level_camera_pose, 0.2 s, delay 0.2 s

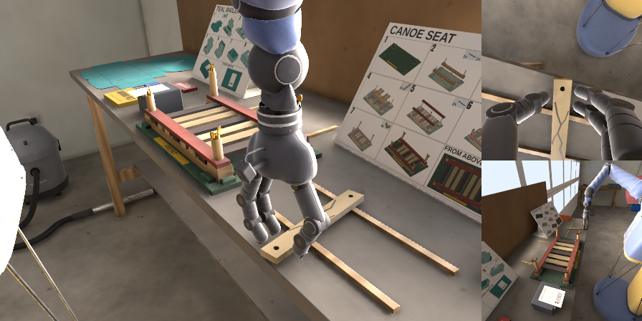R 35 388 532, -1 100 0, -68 0 73, 44, tips 0 -34 176, 15 32 178, -15 33 178. Base. Camera 1244, -3 43 90, 100 8 0
R509597383499600500432500573044t500500500i500500500m500500500 B500500500

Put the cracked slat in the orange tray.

R509600383499600500432500573044t500499500m500501500
